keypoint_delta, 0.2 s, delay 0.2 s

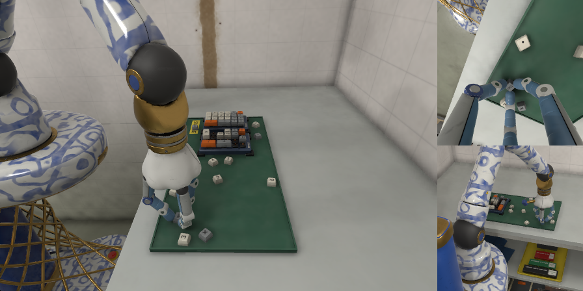R -82 346 317, -1 100 0, 100 1 -1, 15, tips 0 -15 147, 14 7 147, -13 8 147. Base. Camera 372, -2 54 84, 100 3 0

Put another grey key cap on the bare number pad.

R500476501515500500486500500t500504499i496498498m505497498
